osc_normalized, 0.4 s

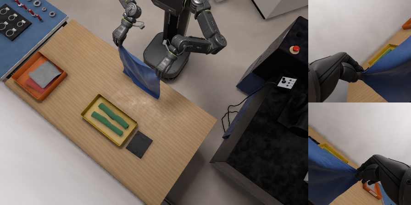R 597 -7 1131, 34 -4 -94, 93 -11 34, 0, tips 12 40 104, 19 46 107, 3 40 106, -11 38 102, -23 40 92. L 630 274 1133, 34 -4 -94, -93 11 -35, 0, tips 12 -36 104, 19 -42 105, 3 -38 106, -11 -38 102, -24 -40 92. Base. Camera 1012 503 2095, -24 -16 -96, -55 83 0

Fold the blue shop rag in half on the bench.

[-0.249, 0.035, -0.136, 0.008, 0.061, -0.012, 1.00, 0.000, 0.000, 0.000, 0.000, 0.000, 0.000, 0.000, 0.000, 0.000, 0.000, 0.000, 0.000, 0.000, 0.000, 0.000, -0.250, 0.032, -0.136, -0.005, 0.055, -0.010, 1.00, 0.000, 0.000, 0.000, 0.000, 0.000, 0.000, 0.000, 0.000, 0.000, 0.000, 0.000, 0.000, 0.000, 0.000, 0.000, 0.000, 0.000, 0.000]
